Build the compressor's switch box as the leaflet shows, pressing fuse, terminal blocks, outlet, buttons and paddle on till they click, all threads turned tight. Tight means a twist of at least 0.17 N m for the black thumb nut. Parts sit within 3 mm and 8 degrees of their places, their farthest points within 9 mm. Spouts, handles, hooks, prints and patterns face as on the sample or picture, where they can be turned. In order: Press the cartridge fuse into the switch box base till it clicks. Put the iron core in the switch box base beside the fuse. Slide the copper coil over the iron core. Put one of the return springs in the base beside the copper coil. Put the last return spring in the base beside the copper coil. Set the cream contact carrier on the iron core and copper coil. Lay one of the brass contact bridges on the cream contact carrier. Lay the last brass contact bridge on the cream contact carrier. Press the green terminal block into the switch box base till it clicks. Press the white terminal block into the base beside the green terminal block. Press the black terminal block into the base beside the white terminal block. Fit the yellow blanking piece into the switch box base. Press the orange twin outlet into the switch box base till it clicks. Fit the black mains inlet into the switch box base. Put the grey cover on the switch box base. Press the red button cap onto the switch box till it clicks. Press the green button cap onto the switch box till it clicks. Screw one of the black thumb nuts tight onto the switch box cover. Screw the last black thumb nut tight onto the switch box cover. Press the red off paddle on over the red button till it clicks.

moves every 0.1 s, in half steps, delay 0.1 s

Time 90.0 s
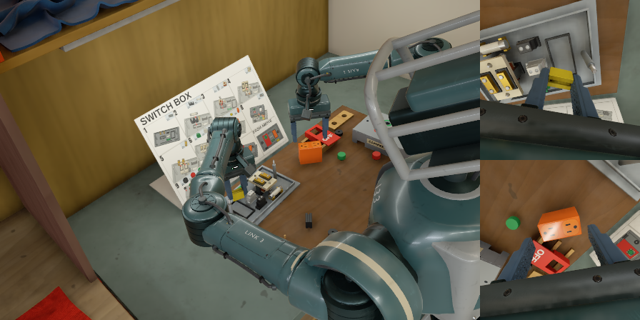C540 R525715523500600500400500494076e598652508 L470723478502600499409501458031e466664404

L464514523501454501500
L472516517501466501500
L483518512501478501500
L492514506500488500500
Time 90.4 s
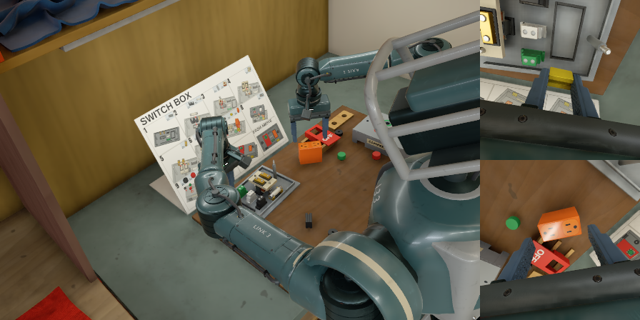C540 R525715523500600500400500494076e598652508 L463726483501600500430501429031e471666409

L497506503500496500500
hold
hold
hold
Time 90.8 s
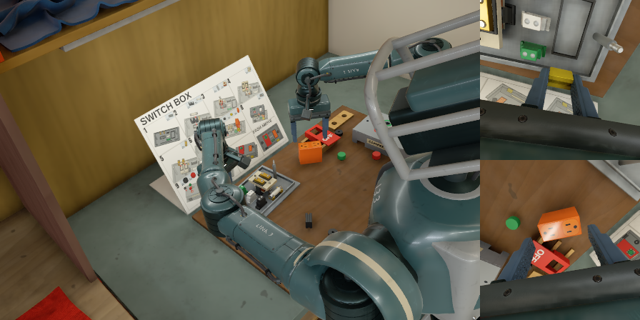C540 R525715523500600500400500494076e598652508 L462728484501600500434501425031e473667410

R500514500 L499504499
R500528500 L500510497
R500538500 L500510497500498500500
R499540501 L500506500
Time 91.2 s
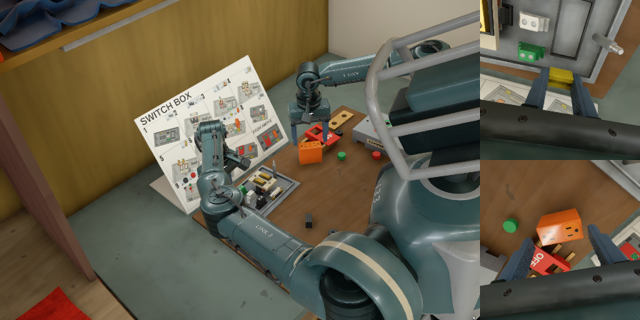C540 R525719523500600500400500494076e598654508 L461729484501600500434501425031e472668410

R500534500 L499504504
R500524500 L500504506
R500514500 L500512503
L500514500
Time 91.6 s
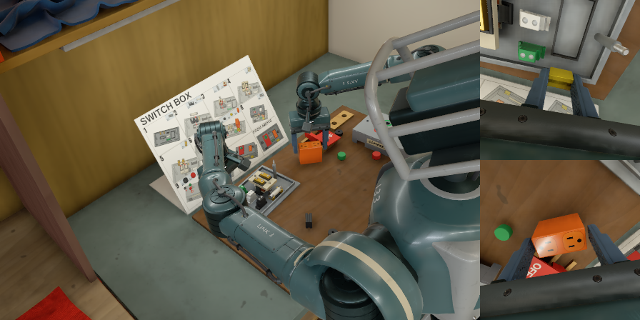C540 R525726523500600500400500494076e597657508 L461730485501600500434501425031e473668411

L499510499
hold
hold
R500500500500500500481 L500500500500500500510
